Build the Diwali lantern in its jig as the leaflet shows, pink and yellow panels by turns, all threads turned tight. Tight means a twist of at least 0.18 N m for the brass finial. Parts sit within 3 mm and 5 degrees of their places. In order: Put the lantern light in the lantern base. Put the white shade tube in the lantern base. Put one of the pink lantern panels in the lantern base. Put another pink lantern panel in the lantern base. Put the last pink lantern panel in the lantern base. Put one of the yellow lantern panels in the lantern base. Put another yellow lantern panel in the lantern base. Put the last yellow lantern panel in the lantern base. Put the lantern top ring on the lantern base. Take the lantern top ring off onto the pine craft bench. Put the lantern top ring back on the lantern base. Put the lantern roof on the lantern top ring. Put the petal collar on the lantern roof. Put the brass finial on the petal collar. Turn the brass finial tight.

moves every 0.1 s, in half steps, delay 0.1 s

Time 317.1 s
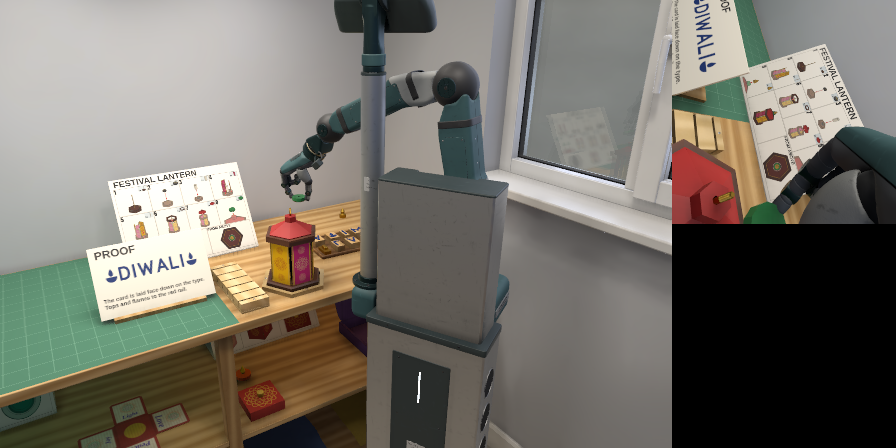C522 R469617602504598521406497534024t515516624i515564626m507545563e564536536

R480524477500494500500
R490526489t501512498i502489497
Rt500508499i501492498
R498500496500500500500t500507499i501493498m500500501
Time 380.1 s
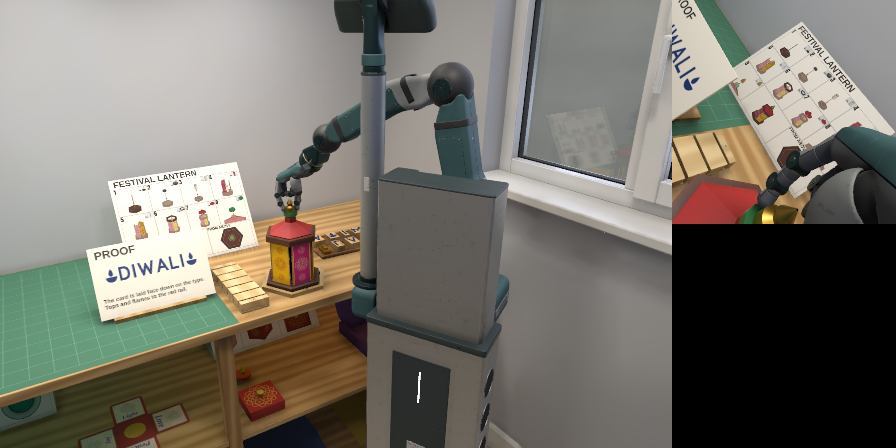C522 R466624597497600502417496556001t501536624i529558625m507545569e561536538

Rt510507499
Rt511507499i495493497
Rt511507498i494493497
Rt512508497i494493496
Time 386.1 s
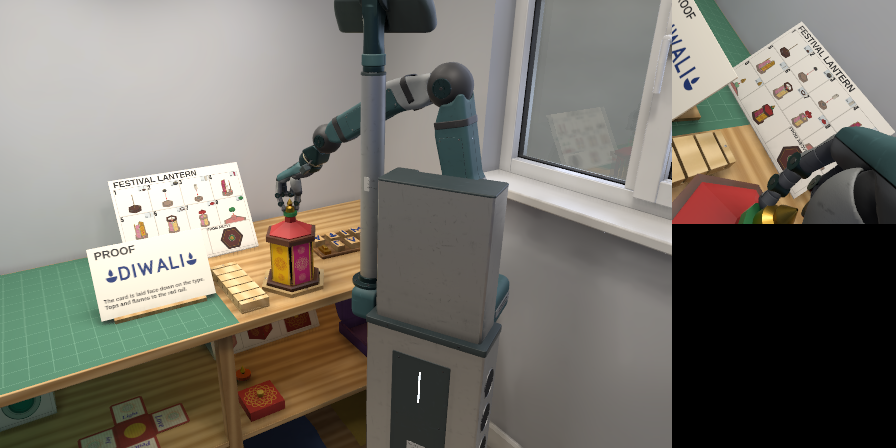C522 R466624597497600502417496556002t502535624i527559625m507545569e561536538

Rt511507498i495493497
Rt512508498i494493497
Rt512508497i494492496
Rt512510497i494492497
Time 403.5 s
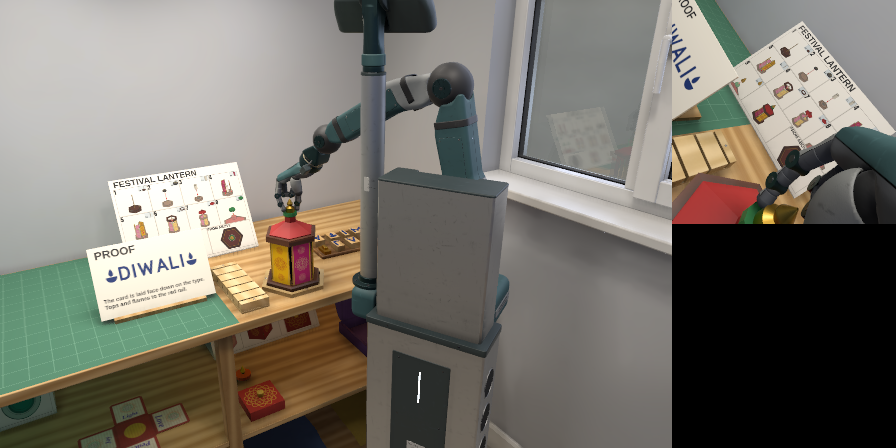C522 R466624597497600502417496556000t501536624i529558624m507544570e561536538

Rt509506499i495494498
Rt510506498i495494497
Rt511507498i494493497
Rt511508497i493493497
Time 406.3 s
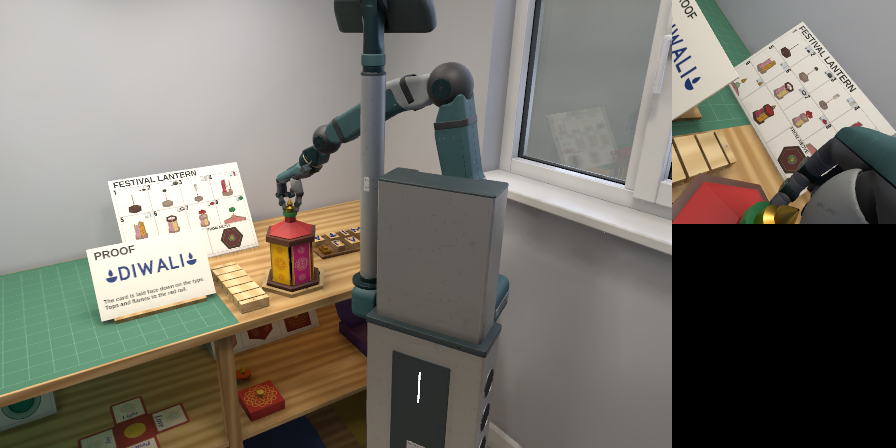C522 R466624596497600502417496555009t512530624i516564625m507544570e561536538

Rt504495500i498506500
Rt502495500
Rt495497500i504503500
Rt488501500i511499500
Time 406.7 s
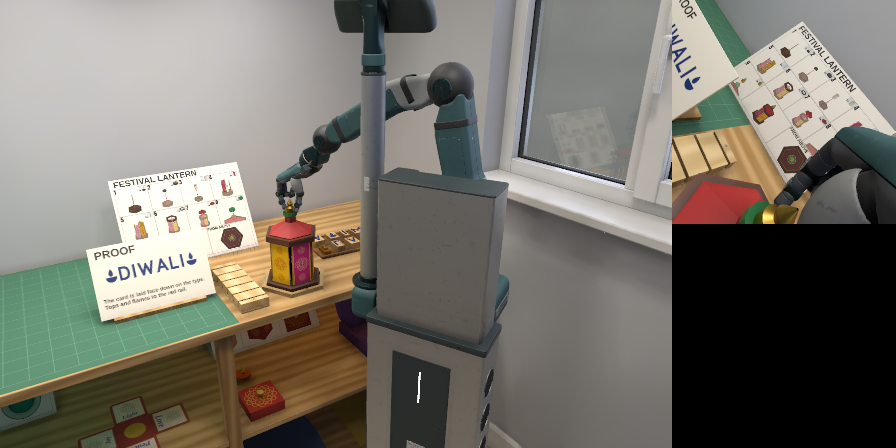C522 R466624597497600502417496556016t516526624i515569625m507544570e561536538

Rt484505500i515495500
Rt486508500i513493500
Rt494509499i505492499
Rt504511499i498490498
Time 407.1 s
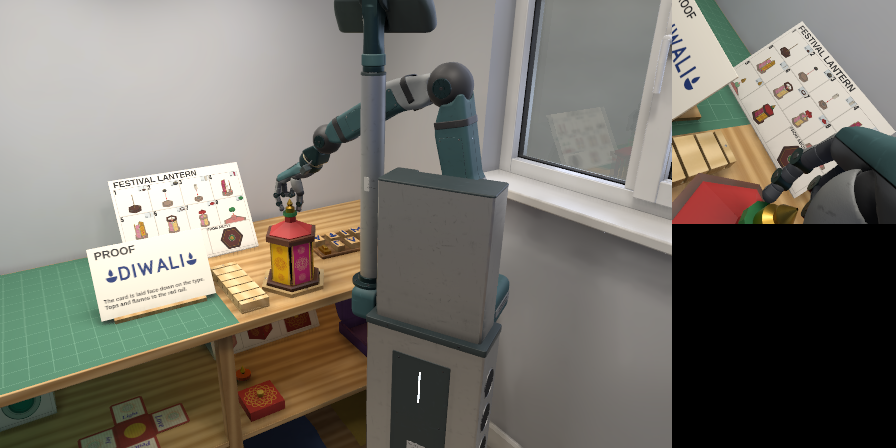C522 R466624597497600502417496556009t499530625i531564625m507544570e561536538

Rt509512498i493488497
Rt510507500
Rt509506500i495493498
Rt510506499
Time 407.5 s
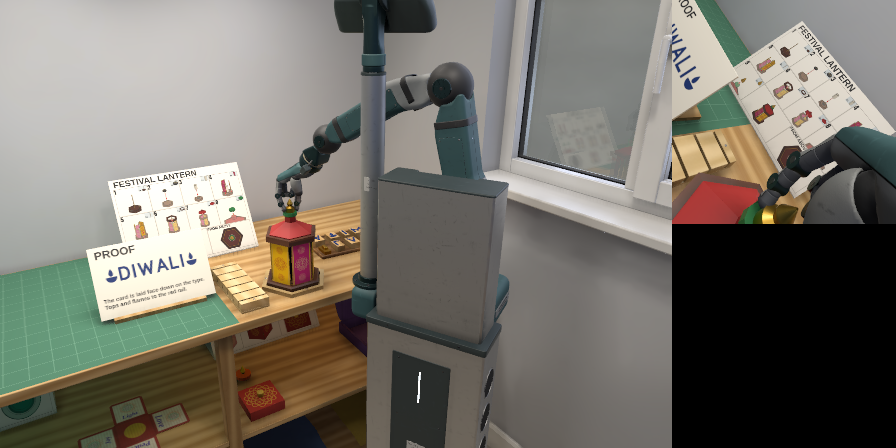C522 R466624597497600502417496556000t502536624i528559625m507544570e561536538

Rt511506498i495494497
Rt512507498i494494497
Rt513507497i493494497
Rt513508497i493493497
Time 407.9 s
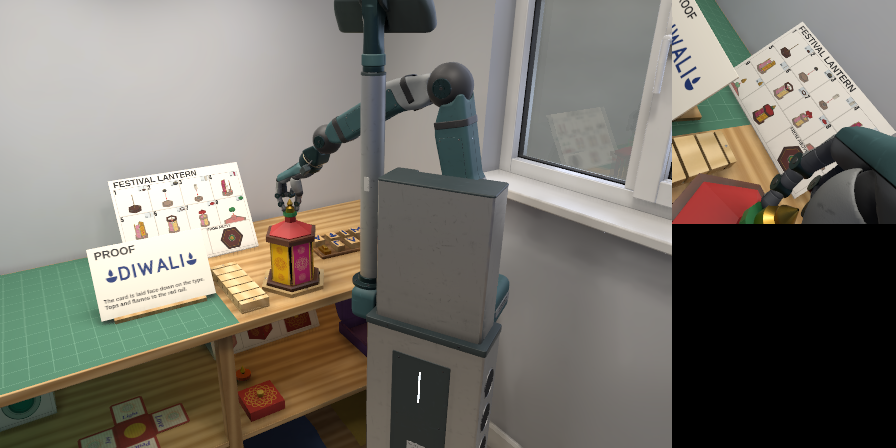C522 R466624596497600502417496555005t505533624i523561625m507544570e561536538

Rt513509497i494492497
Rt512511497
Rt507499500i497502500
Rt506496500i498505500
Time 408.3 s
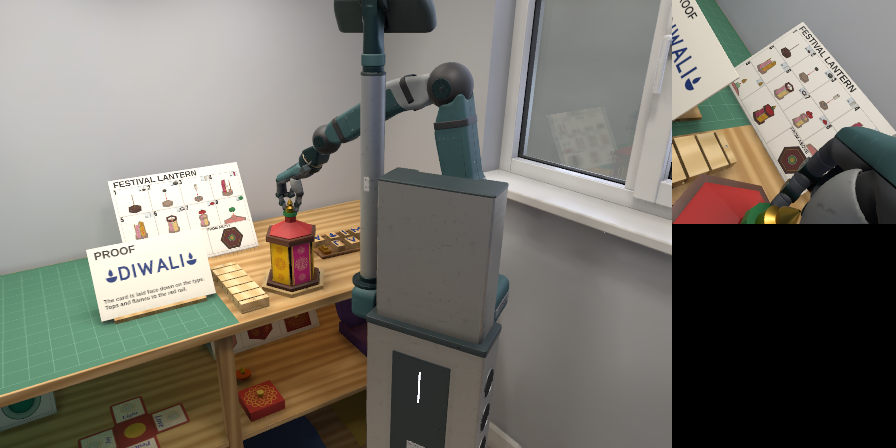C522 R466624596497600502417496555009t511530624i516564625m507544570e561536538

Rt505495500i499506500
Rt499496500i502504500
Rt491499500i508501500
Rt485504500i514496500
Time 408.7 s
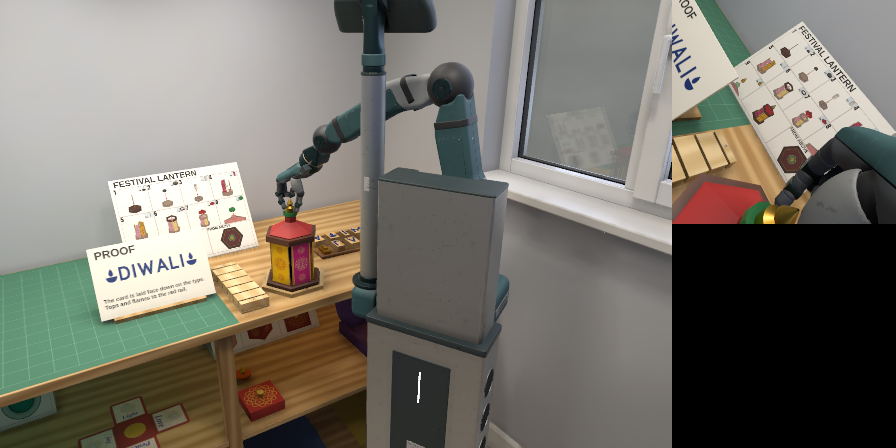C522 R466624597497600502417496556017t515525624i516570625m507544570e561536538

Rt484508500i514493500
Rt491509500i509492500
Rt500510500i500491499
Rt508512499i495488498
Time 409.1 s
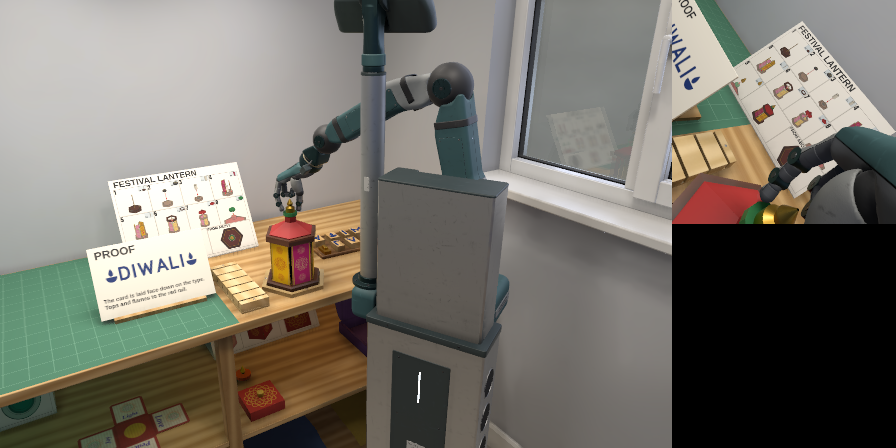C522 R466624597497600502417496556006t499532624i531562625m507544570e561536538

Rt509511499i493488497
Rt510506499i496493498
Ri496494497
Rt510506499i496494497
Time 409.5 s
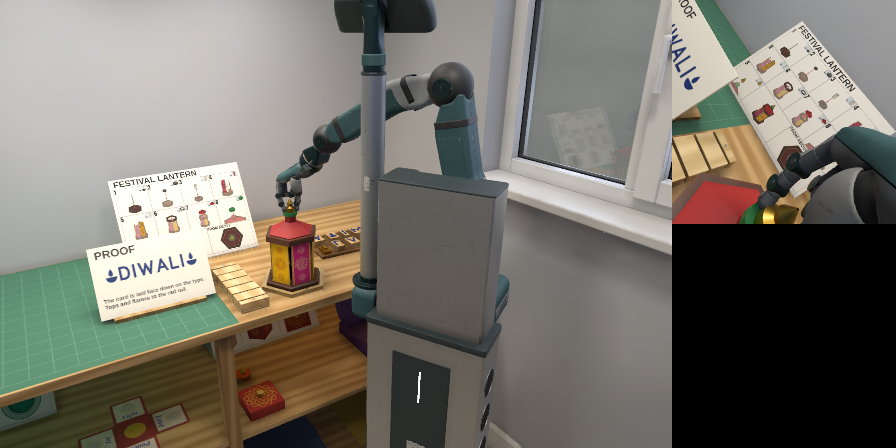C522 R466624597497600502417496556000t502536624i528558625m507544570e561536538

Rt510506499i495494497
Rt511506498i495494497
Rt512507498i495494497
Rt512507498i495494497
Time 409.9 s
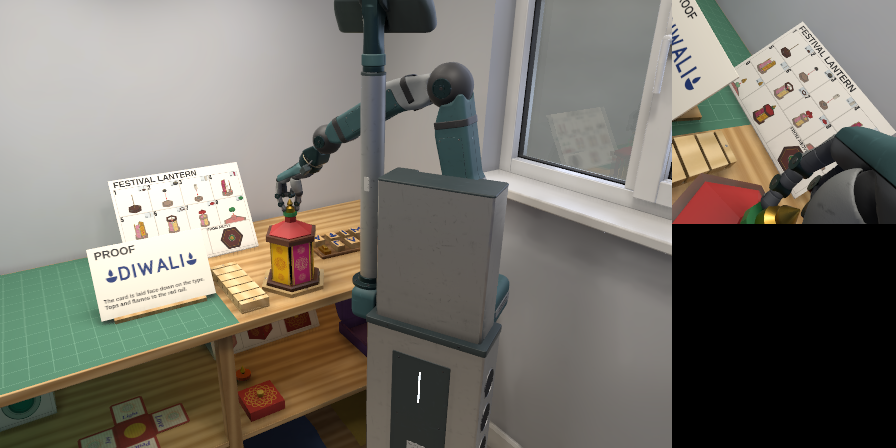C522 R466624596497600502417496555003t502534623i525560624m507544570e561536538

Rt513508498
hold
Rt508506499i498495498
Rt506499500i500502500
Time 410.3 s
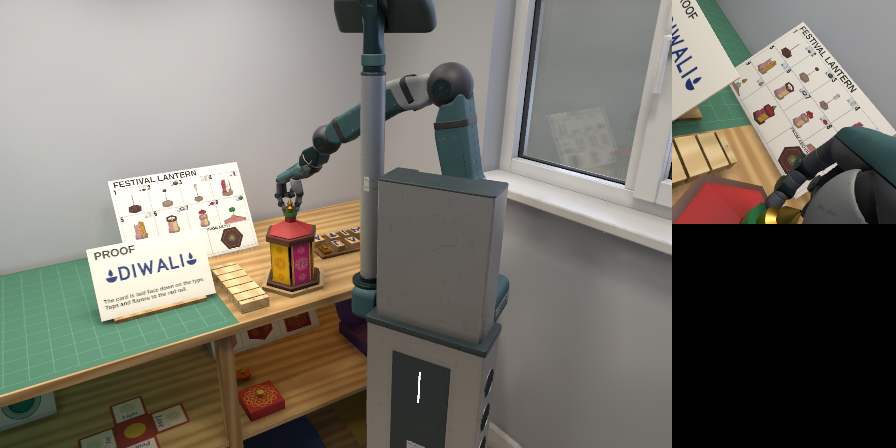C522 R466624596497600502417496555005t504532623i522561624m507544570e561536538

Rt504494501i501507501
Rt504494501i500507501
Rt504496500i498505500
Rt505497500i495503500
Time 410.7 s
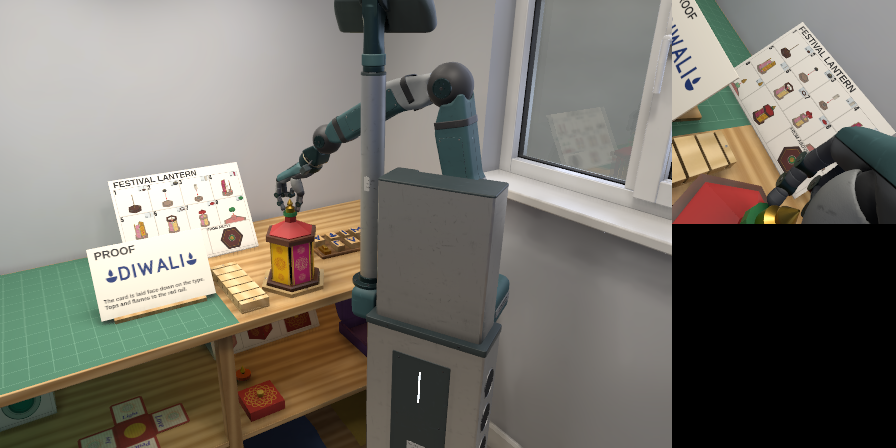C522 R466624596497600502417496555013t508527624i522567625m507544570e561536538

Rt506498500i494501500
Rt499500500i501500500
Rt501500500i499500500m500500502
Rt503499500i498500500m499499505
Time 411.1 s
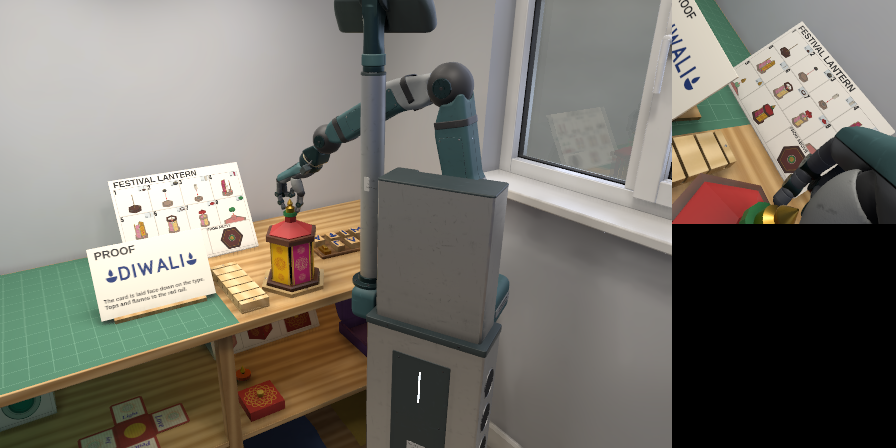C522 R466624597497600502417496556017t513525624i517570625m507544570e561536538

Rt504499501
hold
R500500500501500502500
hold
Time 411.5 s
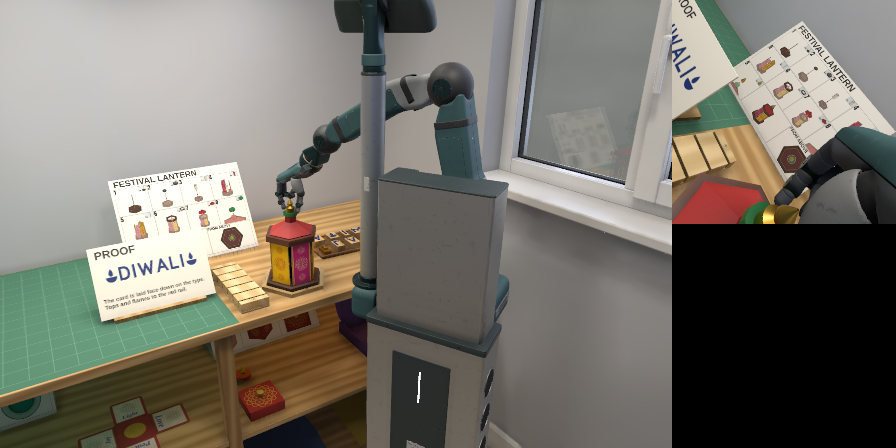C522 R466624597497600502417496556018t515524624i515570625m506543574e561536538

hold
R501498502t500506500i500496500
hold
Rt500506500i500496500
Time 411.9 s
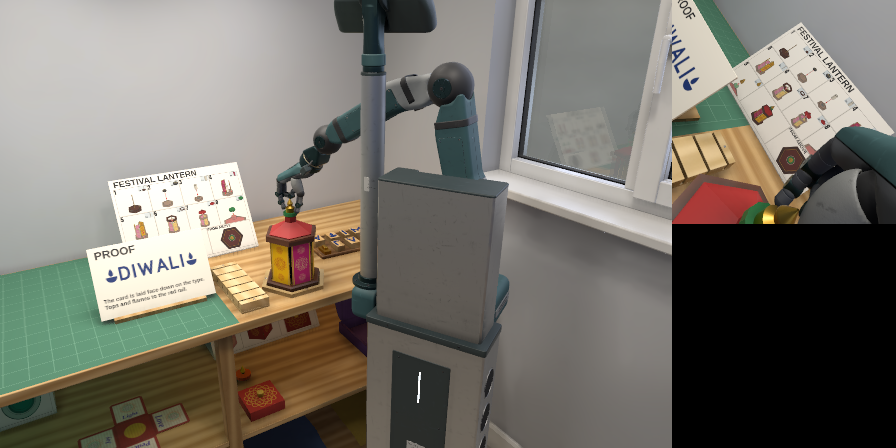C522 R466624597496600503417495556016t515525625i515570625m506543574e561536538

Rt500502500i500496500
Rt500500499i500496500
R500500500i500495500
Rt500505499i500498499m500501500
Rt501510498i501495498m500500498
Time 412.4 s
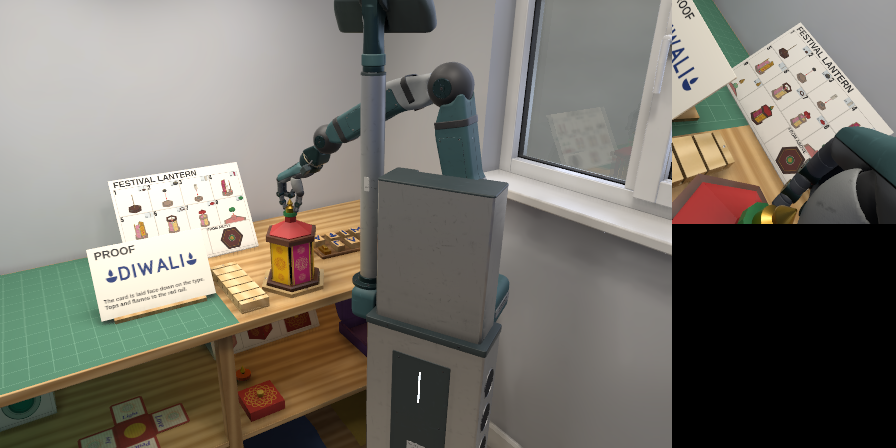C522 R466624597496600503417495556010t515528624i515565625m506543574e561536537

Rt501514497i501491497m500500497
Rt501512497m500500497
Rm500500497
Rm500500497
Rm500500497
hold
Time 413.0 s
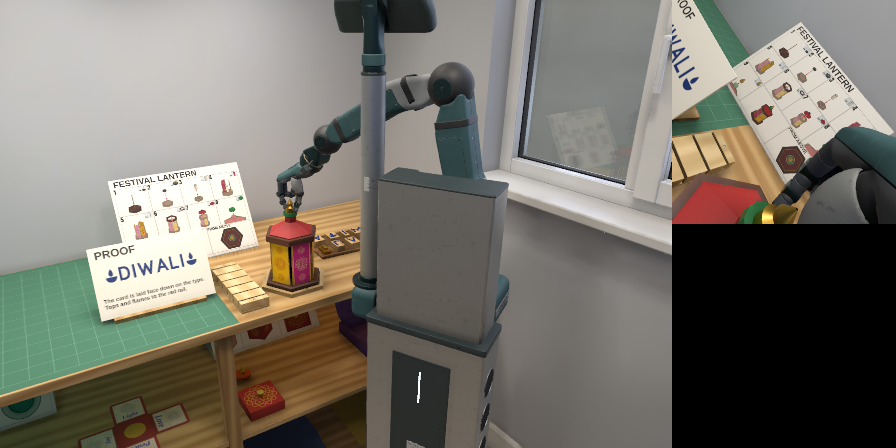C522 R467624597496600503417495556009t515530624i515564625m506544569e561536537

Rm500500497
hold
Rm500500497
hold
Rm500500497
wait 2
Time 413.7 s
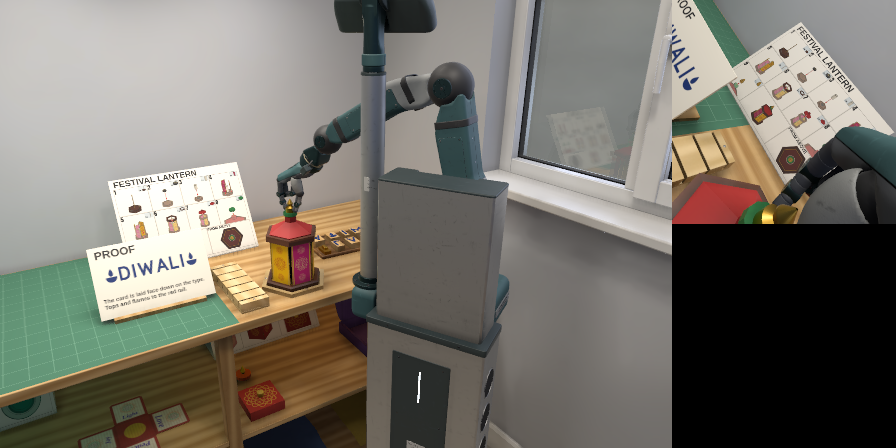C522 R467624597496600503417495556009t515530624i515564625m506544564e561536537

Rm500501499
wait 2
Rt501506498i501494498m500499501
Rt500496500i500504500m500499503
Rt499495500i501505500
Rt494497500i506503500m500500503
Rt488502500i511499500m500500502
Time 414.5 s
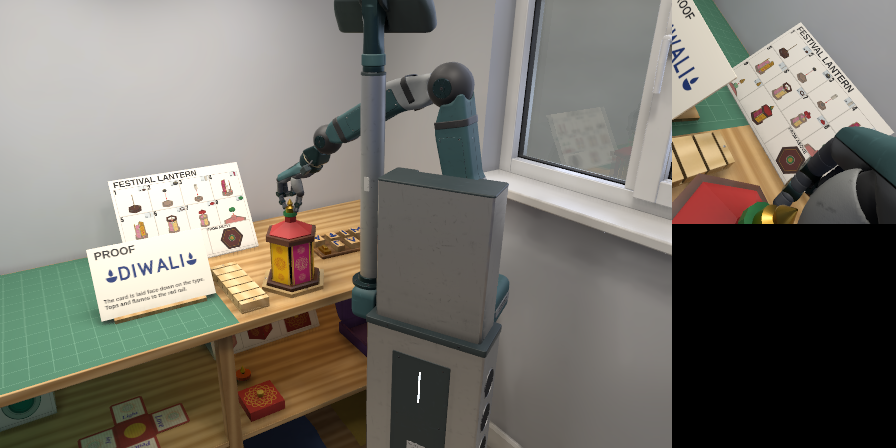C522 R466624597496600503417495556013t515527624i515567625m506543565e561536537

Rt485506500i513494500m500500502
Rt489508500i510493500m500500502
Rt497509500i503492500
Rt506511499i497490498
